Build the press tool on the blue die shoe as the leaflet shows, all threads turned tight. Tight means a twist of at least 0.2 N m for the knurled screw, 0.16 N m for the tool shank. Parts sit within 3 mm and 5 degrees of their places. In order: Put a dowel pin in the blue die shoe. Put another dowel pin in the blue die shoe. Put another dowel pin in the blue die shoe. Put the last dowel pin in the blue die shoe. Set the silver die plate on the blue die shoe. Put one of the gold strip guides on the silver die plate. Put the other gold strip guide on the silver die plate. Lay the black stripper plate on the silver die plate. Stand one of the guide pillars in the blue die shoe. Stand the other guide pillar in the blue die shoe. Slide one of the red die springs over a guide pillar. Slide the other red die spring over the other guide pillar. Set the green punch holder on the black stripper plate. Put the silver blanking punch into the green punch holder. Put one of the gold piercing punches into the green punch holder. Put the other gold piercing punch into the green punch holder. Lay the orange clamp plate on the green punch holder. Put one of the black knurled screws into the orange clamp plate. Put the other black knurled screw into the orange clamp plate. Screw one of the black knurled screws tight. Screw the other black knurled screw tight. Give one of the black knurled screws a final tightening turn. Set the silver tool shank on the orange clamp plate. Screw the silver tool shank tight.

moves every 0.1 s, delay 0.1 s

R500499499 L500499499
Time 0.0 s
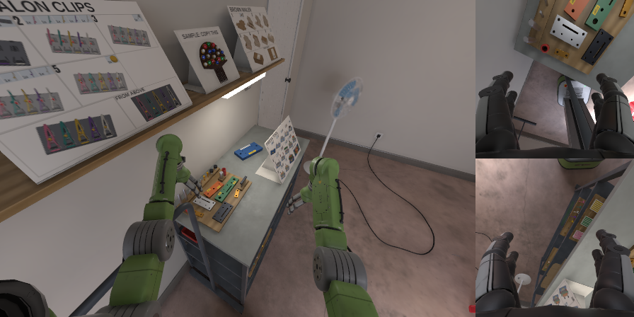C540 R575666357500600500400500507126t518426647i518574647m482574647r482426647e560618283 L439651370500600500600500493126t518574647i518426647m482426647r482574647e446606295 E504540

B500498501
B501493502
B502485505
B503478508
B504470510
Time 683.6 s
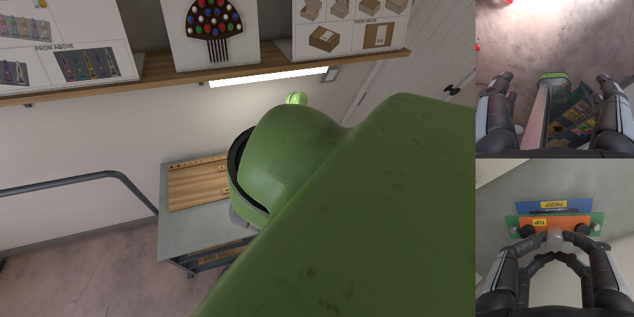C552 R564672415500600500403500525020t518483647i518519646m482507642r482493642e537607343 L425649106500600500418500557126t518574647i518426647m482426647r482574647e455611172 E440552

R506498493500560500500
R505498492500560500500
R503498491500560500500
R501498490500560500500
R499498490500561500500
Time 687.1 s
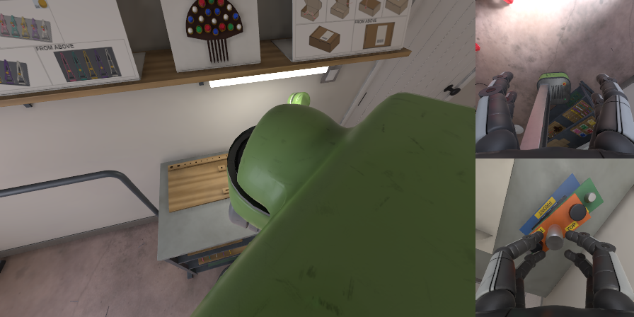C552 R566672414500600499425501566033t518475647i518524646m482524647r482476647e538607342 L425649106500600500418500557126t518574647i518426647m482426647r482574647e455611172 E440552

R491499503500440500500
R491499500500440500500
R491498498500440501500
R491499496500440501500
R492499494500440500500
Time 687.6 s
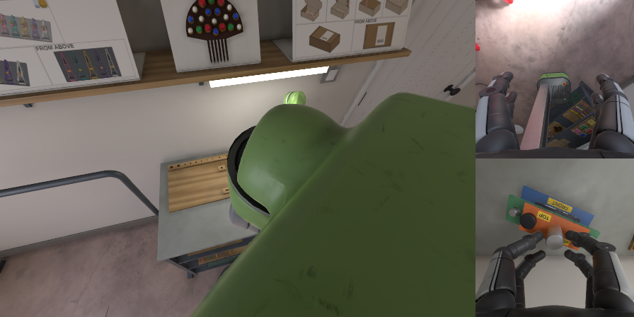C552 R561672415500600499408500462033t518475647i518524646m482524647r482476647e536606343 L425649106500600500418500557126t518574647i518426647m482426647r482574647e455611172 E440552

R493499492501440500500
R494499491500440500500
R496499490500440500500
R499499490500440500500
R501499490500440500500
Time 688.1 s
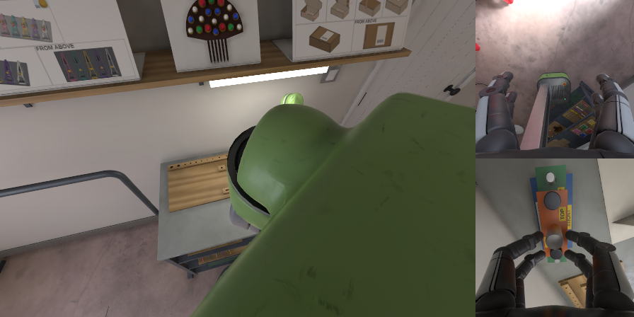C552 R558672412500600500493500400033t518475647i518524646m482524647r482476647e534609339 L425649106500600500418500557126t518574647i518426647m482426647r482574647e455611172 E440552

R503499491500440500500
R505500491500440500500
R506500492500440500500
R507499494500440500500
R509499496500440500500
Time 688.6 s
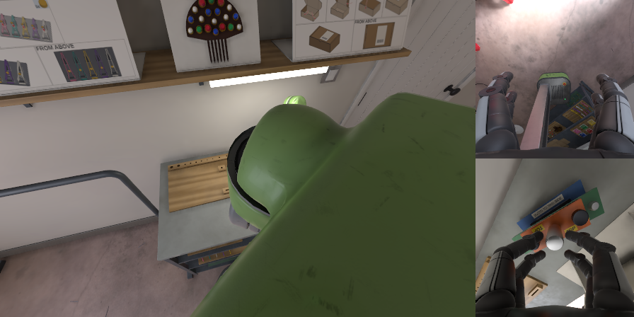C552 R560672408500600500587500450033t518475647i518524646m482524647r482476647e534610335 L425649106500600500418500557126t518574647i518426647m482426647r482574647e455611172 E440552

R509499498500440500500
R508499499500447500500t500504500i500497500m500496500r500504500
R505499500500469500500t500509500i500491500m500490500r500509500
Rt500512500i500489500m500488500r500512500
Rt500503500i500498500m500498500r500502500
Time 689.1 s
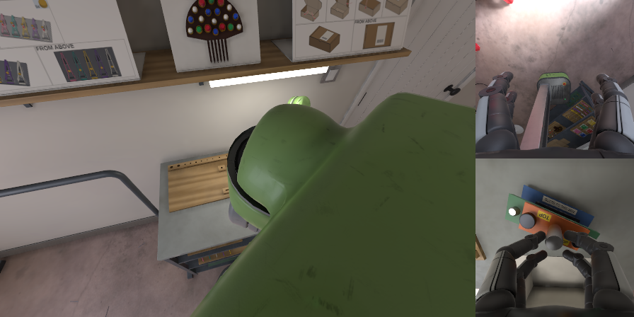C552 R564672407500600500595500530024t518480647i518520646m482519647r482481647e536606335 L425649106500600500418500557126t518574647i518426647m482426647r482574647e455611172 E440552

Rt500503498i500496498m500496498r500504498
Rt500507496i500490496m500492496r500508496
R499499499500507500500t500510496i500486495m500488495r500512495
R495499499500529500500m500491496r500509496
R492498499500550500500t500511496i500485495m500493497r500507497
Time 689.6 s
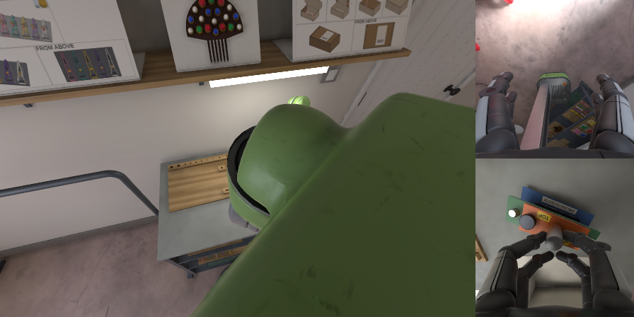C552 R564672407500600500598500521020t518482646i518518646m482507643r482492643e536606335 L425649106500600500418500557126t518574647i518426647m482426647r482574647e455611172 E440552

R490498500500559500500
R491499502500560500500m500496499r500504499
R492499504500560500500
R493498505500560500500
R495498507500560500500
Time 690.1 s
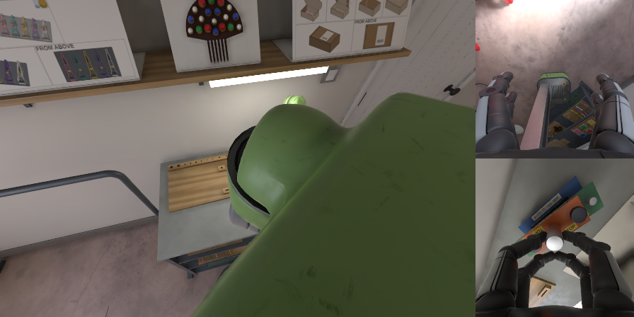C552 R559672409500600500565500424020t518483646i518518646m482506643r482493643e534610336 L425649106500600500418500557126t518574647i518426647m482426647r482574647e455611172 E440552

R497499508500561500500
R499499508500561499500
R501498508500560499500
R503498508501560500500
R504498507501560500500
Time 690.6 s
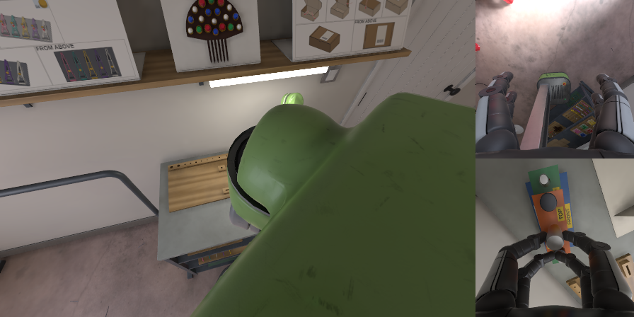C552 R559672413500600499460499408020t518483646i518518646m482506643r482493643e534609340 L425649106500600500418500557126t518574647i518426647m482426647r482574647e455611172 E440552

R506498505500560500500
R508498504500561500500
R508498502500561499500
R508498500500560499500
R509498498500560500500
